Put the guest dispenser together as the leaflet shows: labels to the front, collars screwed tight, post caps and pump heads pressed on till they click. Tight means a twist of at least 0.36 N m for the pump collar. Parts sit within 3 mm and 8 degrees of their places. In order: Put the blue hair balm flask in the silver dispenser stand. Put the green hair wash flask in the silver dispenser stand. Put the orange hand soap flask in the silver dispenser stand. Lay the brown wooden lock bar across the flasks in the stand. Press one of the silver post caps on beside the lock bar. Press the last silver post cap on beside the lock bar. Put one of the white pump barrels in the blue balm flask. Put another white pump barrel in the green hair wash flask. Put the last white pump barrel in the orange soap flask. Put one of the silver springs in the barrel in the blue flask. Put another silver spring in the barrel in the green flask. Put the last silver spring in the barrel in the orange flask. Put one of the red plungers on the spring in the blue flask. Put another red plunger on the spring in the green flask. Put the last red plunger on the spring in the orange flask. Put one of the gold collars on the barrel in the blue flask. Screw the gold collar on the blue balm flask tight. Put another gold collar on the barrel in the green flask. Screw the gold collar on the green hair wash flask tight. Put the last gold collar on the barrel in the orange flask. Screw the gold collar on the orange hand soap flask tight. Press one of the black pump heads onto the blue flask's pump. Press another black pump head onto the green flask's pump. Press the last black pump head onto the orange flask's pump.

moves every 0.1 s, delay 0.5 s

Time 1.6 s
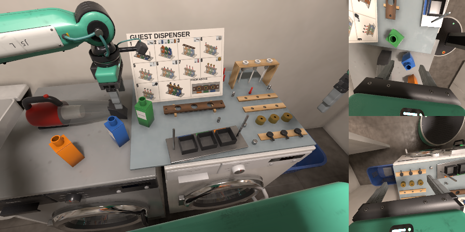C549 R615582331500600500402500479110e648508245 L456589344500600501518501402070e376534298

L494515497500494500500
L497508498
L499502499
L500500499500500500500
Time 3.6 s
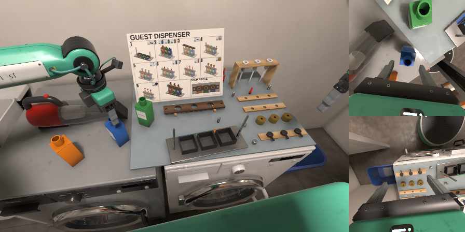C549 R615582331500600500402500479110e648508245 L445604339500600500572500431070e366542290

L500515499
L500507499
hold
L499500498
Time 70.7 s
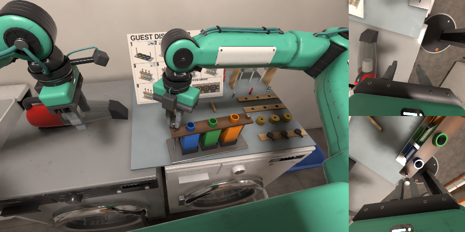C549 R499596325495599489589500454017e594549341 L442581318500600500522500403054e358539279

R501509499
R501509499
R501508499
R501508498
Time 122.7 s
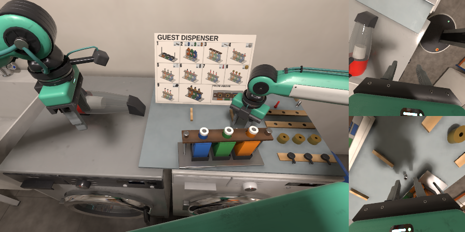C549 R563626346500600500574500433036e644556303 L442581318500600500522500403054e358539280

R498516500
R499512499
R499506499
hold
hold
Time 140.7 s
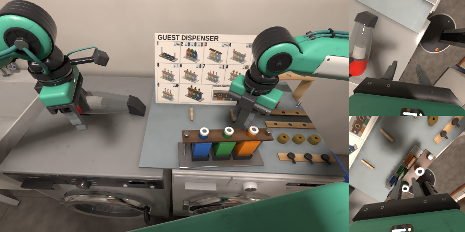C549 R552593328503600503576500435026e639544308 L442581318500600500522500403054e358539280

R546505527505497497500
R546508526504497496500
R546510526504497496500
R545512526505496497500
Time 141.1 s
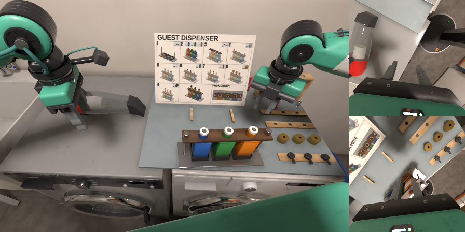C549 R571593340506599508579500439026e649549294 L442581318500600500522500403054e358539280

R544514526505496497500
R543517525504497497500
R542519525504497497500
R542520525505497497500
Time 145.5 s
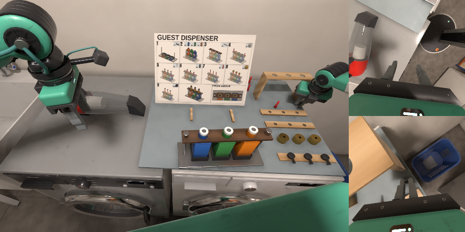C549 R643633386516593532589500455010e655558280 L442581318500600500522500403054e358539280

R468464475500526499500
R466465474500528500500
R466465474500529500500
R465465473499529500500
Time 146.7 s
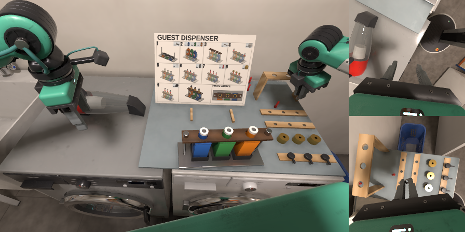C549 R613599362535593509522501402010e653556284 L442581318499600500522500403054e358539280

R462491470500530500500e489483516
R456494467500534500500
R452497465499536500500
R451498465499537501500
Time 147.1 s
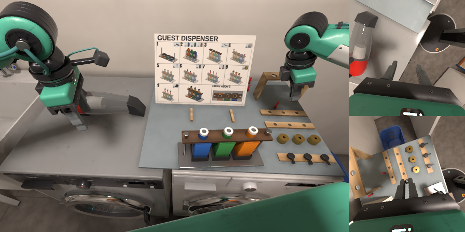C549 R598591350535593493478501402010e649552293 L442582318500600500522500403054e358539280

R451498466499537501500
R455500468499534501500e489492513
R466504476499525501500
R479507485499515501500
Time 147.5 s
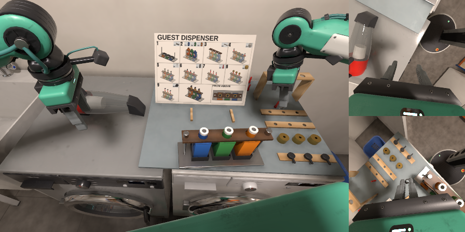C549 R582588338529593479438502421010e645544299 L442581318499600500522500403054e358539280

R490507492499507501500
R497504497500503500500
hold
hold
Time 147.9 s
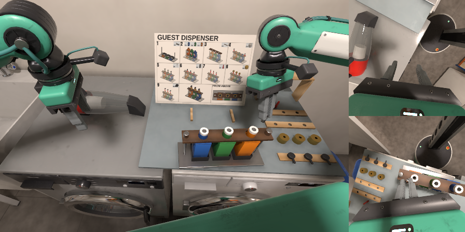C549 R563588325515593468408501460010e640541305 L442581318500600500522500403054e358539280

hold
hold
hold
R500500499
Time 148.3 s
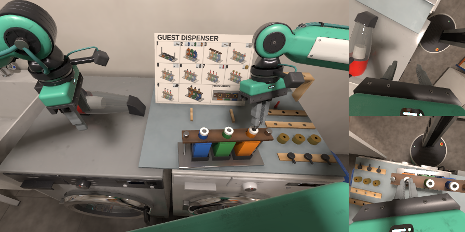C549 R560591322512593466405500469010e639541307 L442581318500600500522500403054e358539279

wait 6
R500501500
R500502500
R500503500
R500504499
R500505499
R500505499
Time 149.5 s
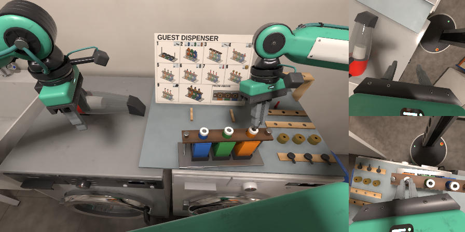C549 R560591322512593466405500469010e640541307 L442581318500600500522500403054e358539280

R500504499
R499502499
hold
hold
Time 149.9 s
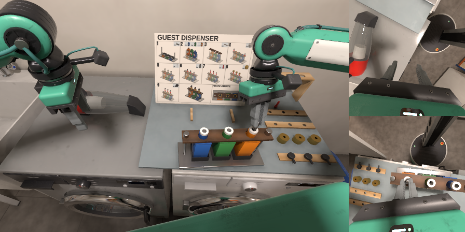C549 R560593323512593466405500469010e640542307 L442581318500600500522500403054e358539280

R500499499
hold
R500500499
R500502499
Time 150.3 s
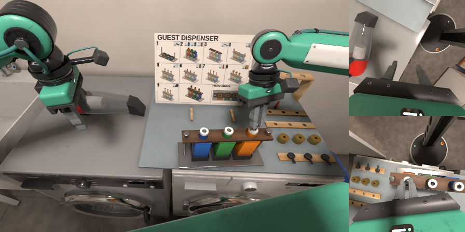C549 R560595323512593466405500469010e640543307 L442581318500600500522500403054e358539280

R500505498
R500505498
R499503499
R499501499
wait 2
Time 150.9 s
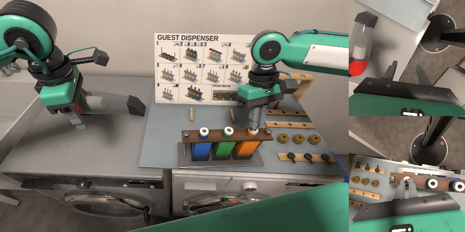C549 R560596323512593466405500469010e640543307 L442581318500600500522500403054e358539280

hold
R500499499500500500514
R500499499500500500512
hold
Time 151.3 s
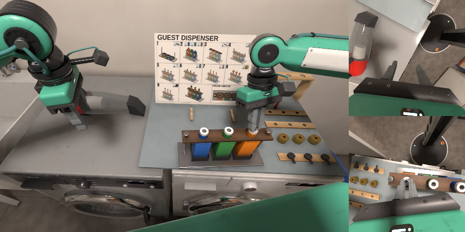C549 R560597323512593466405500469010e640544307 L442581318500600500522500403054e358539280

hold
R500498500
R501495502501499500500
R505494514503496501500
R513496532506492502500
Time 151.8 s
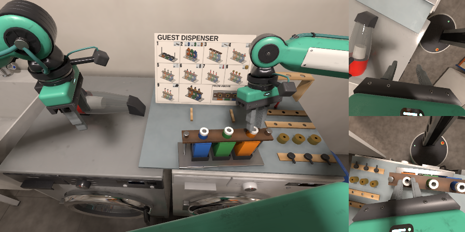C549 R560597323512593466405500469022e640544307 L442581318500600500522500403054e358539280

R520499546508489503500e501499498
R523500551508487504500
R523499552509486504500
R522498553509486504500
R522498553509487505500
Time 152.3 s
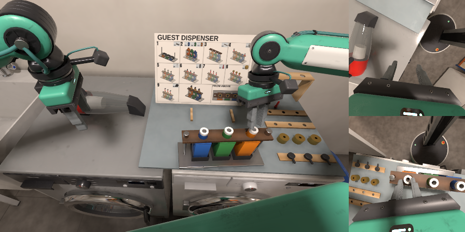C549 R561596326512594468406500467022e640543307 L442581318500600500522500403054e358539280

R521499553509487505500
R522499552509487505500e497499504
R521498552508486506500e496498505
R521497552508486507500e494500508
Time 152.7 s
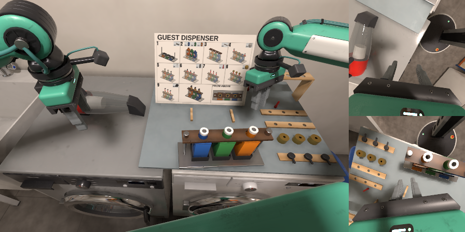C549 R569595346511597480413500451022e641544305 L442581318500600500522500403054e358539279

R520498552508487507500e492502511
R520498553507487507500e489501514
R521498552507486507500
R520497552507486507500
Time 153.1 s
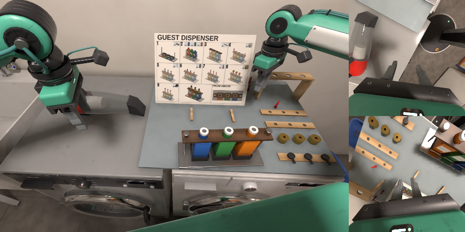C549 R578595369506600493424500435022e640545306 L442581318500600500522500403054e358539279

R520497552507487507500
R518498548506487508500
R515501542506486509500
R513510536505488508500
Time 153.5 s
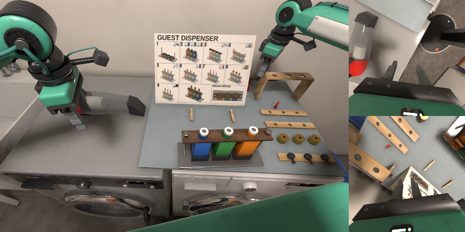C549 R587595391496600502438499421022e637545310 L442581318500600500522500403054e358539279

R512524532503492505500e468511527
R509538524
R504547512
R501547503
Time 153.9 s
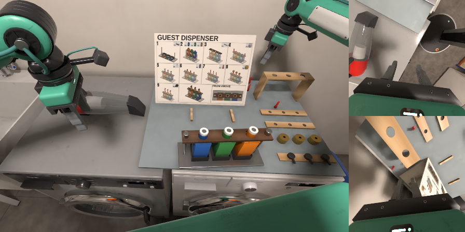C549 R595594413483598508455499411022e630547318 L442581318499600500522500403054e358539279

R501539499
R499526498
R499513498
R498503499
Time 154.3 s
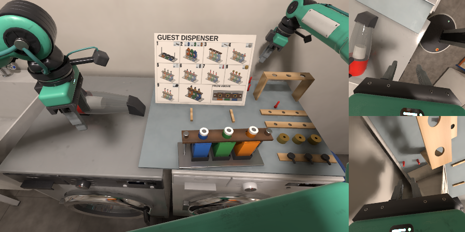C549 R600603427473596509467499406022e619552328 L442581318499600500522500403054e358539279

hold
R499499498
hold
hold
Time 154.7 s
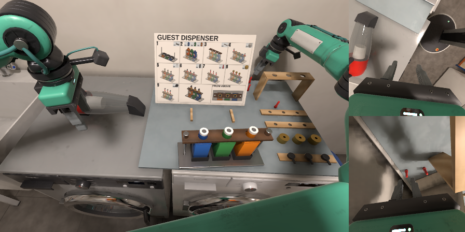C549 R601621428474596509466500406022e617560329 L442581318499600500522500403054e358539279

hold
hold
hold
R499498498
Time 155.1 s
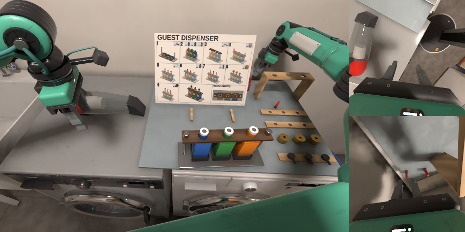C549 R601622428474596509466500406022e617560329 L442581318500600500522500403054e358539279

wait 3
R495504500501499500500
R492510502
R493518501
R496521500e489507508
R499516499500500499500e491506505
R499506499
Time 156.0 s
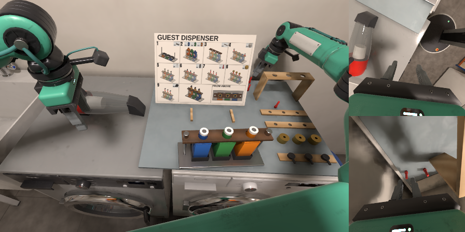C549 R601622428474596509466500406022e617560329 L442581318500600500522500403054e358539279

R499501498
hold
hold
R499498499500500500478
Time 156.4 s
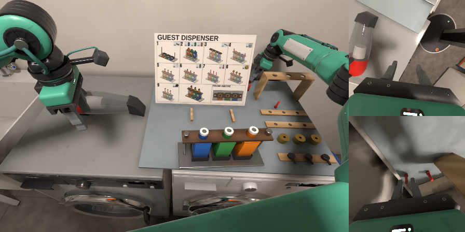C549 R598630429474596509467500406022e615563330 L442581318500600500522500403054e358539279

hold
hold
hold
hold
hold
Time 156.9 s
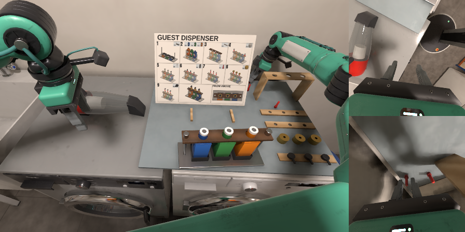C549 R598631429474596510467501406022e614564331 L442581318500600500522500403054e358539279

R500497498
R500493498
R499481498
R499462498
R499448498
R499443498e499475501 Le501501501
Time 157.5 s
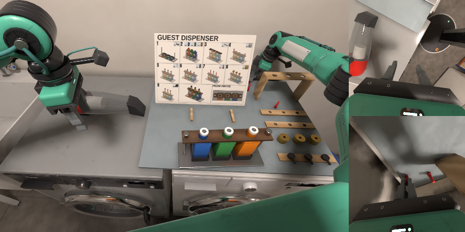C549 R598631429474596509467500406007e614564331 L442581318500600500522500403054e358539279

R499443499e495475502
R499443499e493477503
R497444497e493478502
R495445493e496477499
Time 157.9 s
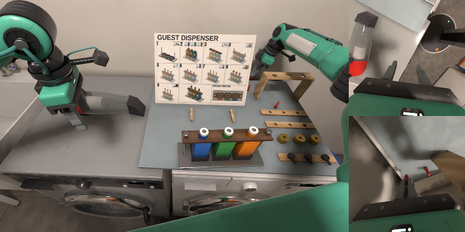C549 R598621429474596510467501406007e616561330 L442581318500600500522500403054e358539279

R488452484500498501500e505480495
R480465472500493501500e516488487
R474480462500489500500e523496482
R469492457499487500500e522500482
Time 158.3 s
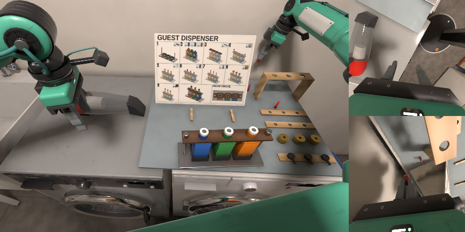C549 R598597429474596510467501406007e616550330 L442581318500600500522500403054e358539279

R466499454499486501500e521501481
R465502452499486501500
R465502452499486501500
R465502452499487501500
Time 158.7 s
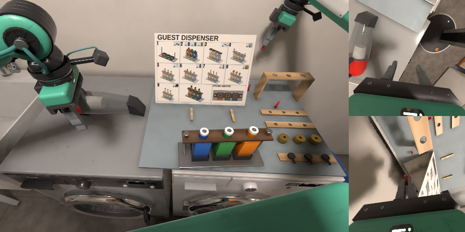C549 R593579421474596509473501404007e621542326 L442581318500600500522500403054e358539279

R465502452499487501500
R465502452499487501500
R466502453499487501500e506501493
R466502453499487501500e504499495
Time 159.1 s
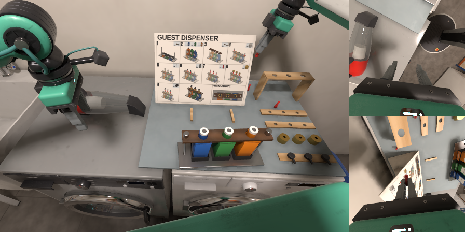C549 R579579402473596503492501400007e631542317 L442581318500600500522500403054e358539279

R466502452499486500500e502500498
R465501452500486500500e499499501
R465501453500487501500
R466502452499487501500
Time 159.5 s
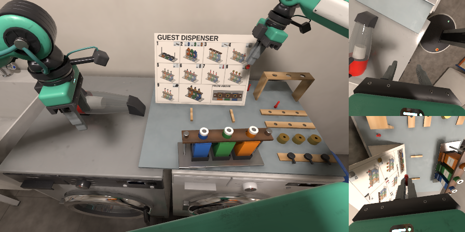C549 R565580382473596498511501401007e636544311 L442581318500600500522500403054e358539279

R466502452499487501500
R466502453499487500500
R466501453499487500500e488494513
R465501452499487501500e485492515
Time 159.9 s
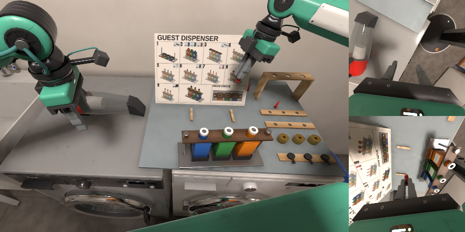C549 R552581363474596493530501405007e638544309 L442581318500600500522500403054e358539279

R467502454500486501500
R470502457500486501500
R476508466499489501500
R484517477
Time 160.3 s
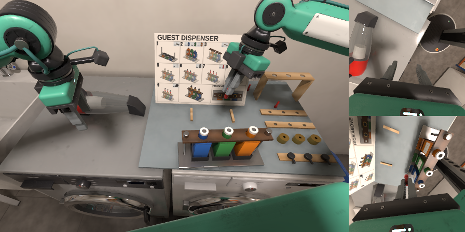C549 R538582343476596488547501412007e636543312 L442581318500600500522500403054e358539279

R492519487
R497512494500500500500
R499504498
R500501499
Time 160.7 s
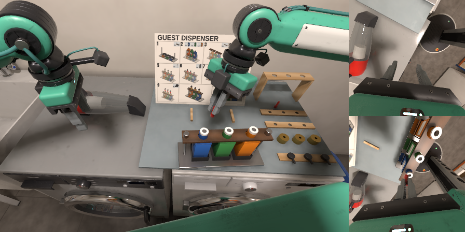C549 R525584325478596484563501423007e629541318 L442581318500600500522500403054e358539280

hold
hold
hold
hold
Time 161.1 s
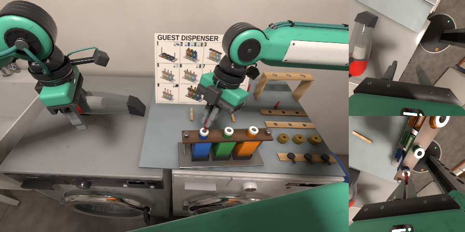C549 R522590321479596483565501424007e626543321 L442581318500600500522500403054e358539279

hold
R501500499
hold
hold
R500499499
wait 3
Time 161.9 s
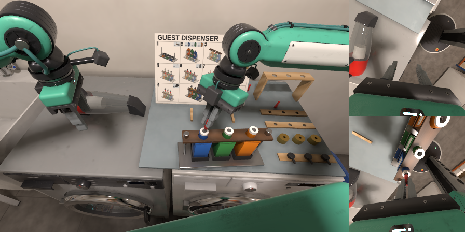C549 R523590321479596483565501424007e626543321 L442581318500600500522500403054e358539279

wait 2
R499500498
R497501498
R497503498
R498504498
R499505498e498499501
R500505498
R500504498
hold
